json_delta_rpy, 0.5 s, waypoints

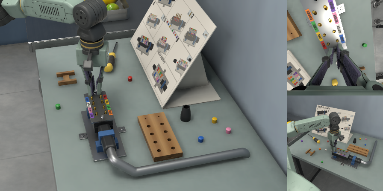R 656 33 87, 0 0 -100, -95 32 0, 8. Camera 521 -1103 905, 19 78 -60, 97 -24 0

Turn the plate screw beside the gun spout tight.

{"arm": {"position": {"x": 3.3, "y": -3.6, "z": -0.1}, "rotation": {"roll": 0.0, "pitch": 0.1, "yaw": -45.0}, "grip": 0.19}}
